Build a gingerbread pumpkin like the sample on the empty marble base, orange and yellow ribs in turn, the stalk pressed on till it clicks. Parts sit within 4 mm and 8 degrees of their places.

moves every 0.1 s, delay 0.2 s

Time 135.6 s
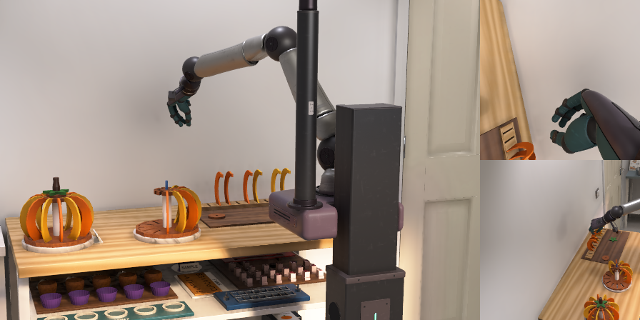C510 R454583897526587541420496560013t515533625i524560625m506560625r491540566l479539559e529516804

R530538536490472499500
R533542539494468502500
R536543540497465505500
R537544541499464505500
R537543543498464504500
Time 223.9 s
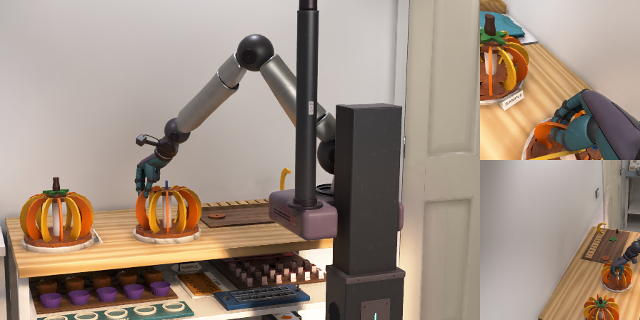C510 R426628833487599494440497580003t515537624i524556625m506555625r490541562l479540556e509521779

R498499498502497498500
R496499496502497497500
R495499494502498497500
R496498495
R498498497
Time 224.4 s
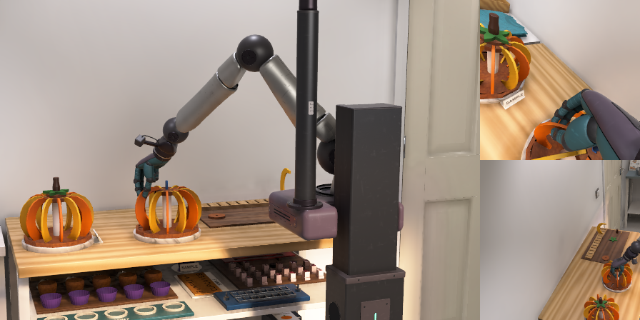C510 R425628832490599495438497578003t515537624i524556625m506555625r490541562l479540556e508522779

hold
Rt499503499m500498499
hold
hold
R503499499500499501500
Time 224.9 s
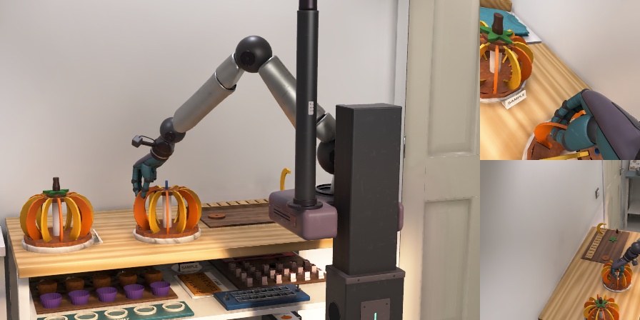C510 R424628832490599496438497578003t515537624i523556625m506555625r490541562l479540556e508522778

R504499499500499502500
R505499500499499503500
R505499501498499504500
R506499502498500504500
R506499503497500504500
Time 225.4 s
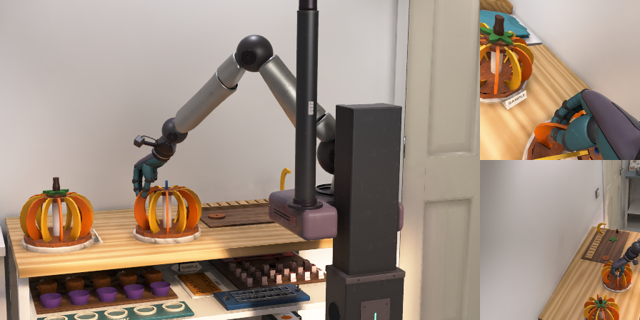C510 R425628832488599495437496577003t515537624i523556625m506555625r490541562l479540556e509521779

R505500502497500504500
R505500503
hold
R502499500499500501500
R501499499
